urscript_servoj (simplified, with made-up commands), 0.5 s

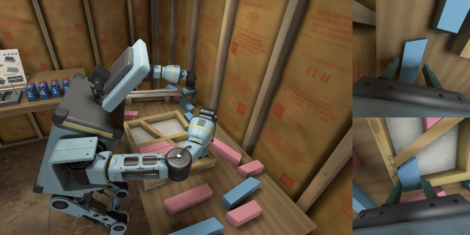R joints 117 12 -83 71 87 -96 45, 580 -45 99, 0 0 -100, -24 97 0, 49. L joints 129 45 -116 54 107 -81 110, 625 462 62, 0 0 -100, -97 -24 0, 63. Torso joints 400. Base. Camera 284 -762 843, 16 79 -59, 98 -17 4
right: servoj([2.0390, 0.2097, -1.4452, 1.2417, 1.5239, -1.6806, 0.7862])
right: rq_move(142)
left: servoj([2.2456, 0.7769, -2.0169, 0.9404, 1.8684, -1.4129, 1.9230])
left: rq_move(110)
set_torso([0.400])
set_base([0.000, 0.000, 0.0000])

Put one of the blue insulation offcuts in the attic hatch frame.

right: servoj([1.9861, 0.2263, -1.4643, 1.2460, 1.4840, -1.6349, 0.7710])
right: rq_move(147)
left: servoj([2.2375, 0.7699, -2.0653, 0.9398, 1.8994, -1.3652, 1.9167])
